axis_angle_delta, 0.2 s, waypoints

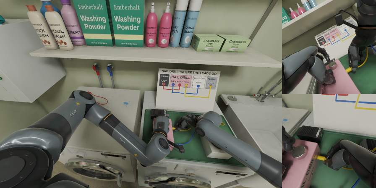R 533 -76 23, -36 46 -81, 93 10 -35, 0, tips 22 41 123, 24 56 122, 6 44 75, -13 41 67. L 494 2 98, 51 -10 -86, -86 -18 -48, 15, tips 19 -24 106, 26 -68 109, 6 -44 75, -13 -40 67. Base. Camera 129 30 628, 71 23 -66, 31 -95 0

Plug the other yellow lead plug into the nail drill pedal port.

right position: 0.2 -0.5 0.2; rotation: -0.47 -0.38 -0.80 0.5; thumb: -0.1 0.7 -0.4; index: -0.1 -1.3 -0.6; middle: 0.0 0.0 0.0; ring: 0.0 0.0 -0.1
left position: -0.1 -0.4 -1.0; rotation: 0.11 -0.95 0.28 1.6; gripper: 2.4; thumb: 0.2 0.9 0.1; index: 0.0 0.0 0.0; middle: 0.0 0.0 -0.1; ring: 0.0 0.0 -0.1
base: 0.0 0.0 -0.1
